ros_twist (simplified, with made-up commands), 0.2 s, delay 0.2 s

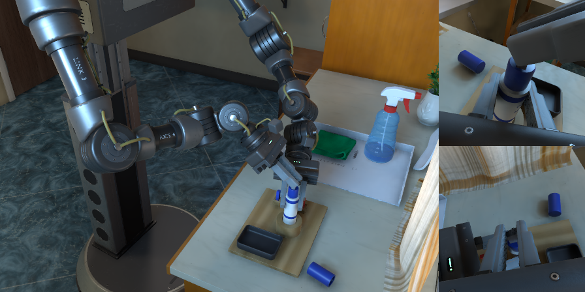R 569 -54 175, 77 8 -63, 10 -100 0, 14. L 573 -60 106, 31 -88 -36, -94 -34 0, 31. Base. Camera 846 -818 827, -44 69 -57, 84 54 0

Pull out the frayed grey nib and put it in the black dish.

right_twist: {linear: {x: -0.001, y: 0.000, z: 0.061}, angular: {x: 0.00, y: 0.00, z: 0.00}}
right_gripper: {position: 0.000}
left_twist: {linear: {x: 0.000, y: 0.000, z: 0.000}, angular: {x: 0.00, y: 0.00, z: 0.00}}
left_gripper: {position: 0.000}
cmd_vel: {linear: {x: 0.000, y: 0.000}, angular: {z: 0.00}}
